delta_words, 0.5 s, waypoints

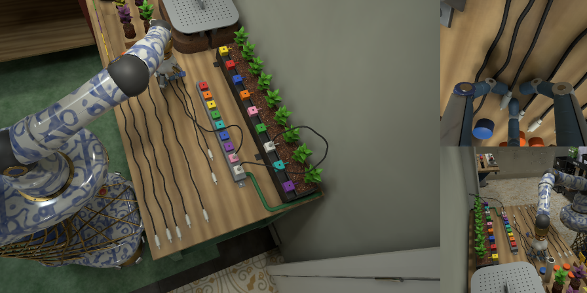R -130 930 714, 0 100 -1, -93 0 -36, 23, tips 0 -19 133, 16 10 133, -17 10 133. Base. Camera 929, 9 90 42, 100 -9 0

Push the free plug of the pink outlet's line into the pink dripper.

R down 2 tipaway 0 close 12t500502500i491496500m507495500 B500500500
